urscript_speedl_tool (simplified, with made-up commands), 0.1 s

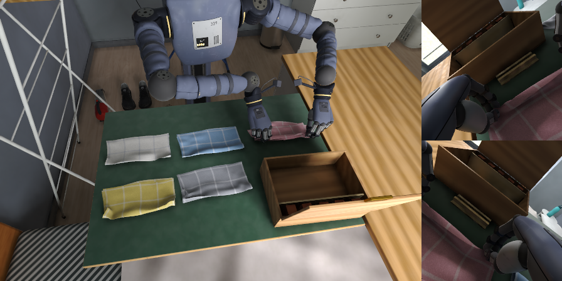R 209 758 554, 14 98 -11, 25 -15 -96, 0, tips 17 45 122, 23 54 124, 6 54 124, -10 43 56, -22 42 51. L 391 757 575, -10 98 -15, -1 14 99, 0, tips 16 -43 122, 23 -57 124, 6 -56 124, -10 -43 56, -22 -42 51. Base. Camera 799, 0 82 58, 100 0 0

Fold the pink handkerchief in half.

right: speedl(in_tool([-0.004, 0.013, 0.016, -0.03, 0.00, -0.01]), a=5)
right: rq_move(255)
right: set_thumb([0.000, 0.000, 0.000])
right: set_index([0.000, 0.000, 0.000])
right: set_middle([0.000, 0.000, 0.000])
right: set_ring([0.000, 0.000, 0.000])
right: set_little([0.000, 0.000, 0.000])
left: speedl(in_tool([-0.005, -0.015, 0.017, 0.03, 0.01, 0.00]), a=5)
left: rq_move(255)
left: set_thumb([0.000, 0.000, 0.000])
left: set_index([0.000, 0.000, 0.000])
left: set_middle([0.000, 0.000, 0.000])
left: set_ring([0.000, 0.000, 0.000])
left: set_little([0.000, 0.000, 0.000])
set_base([0.000, 0.000, 0.00])
